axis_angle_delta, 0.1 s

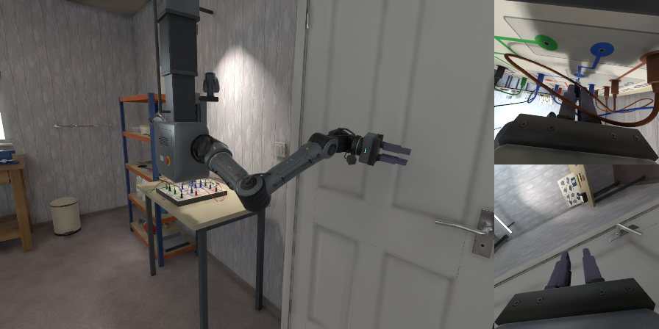R 382 -847 1232, 31 -94 -16, 19 22 -96, 25. L 240 465 876, -4 -80 -60, 100 -5 0, 11. Base. Camera -455 -1172 1355, 58 79 -20, 81 -59 2

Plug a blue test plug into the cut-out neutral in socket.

right position: 0.0 0.0 0.0
left position: 0.1 0.0 -0.6; rotation: 0.86 -0.51 0.04 0.3; gripper: 0.0
base: 0.0 0.0 0.0
